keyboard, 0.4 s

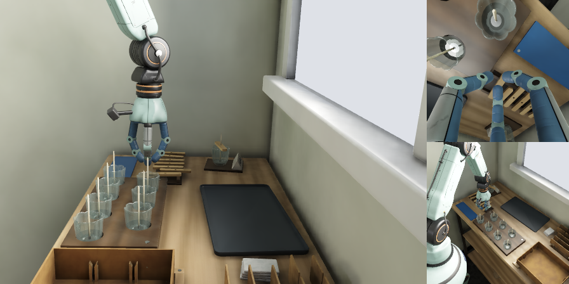R -145 322 1025, -1 100 -1, -10 1 99, 18, tips 0 -17 146, 14 8 146, -15 8 146. Base. Camera 390, 1 26 97, 100 -4 0

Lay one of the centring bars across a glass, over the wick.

> d38 f11 w28 q1
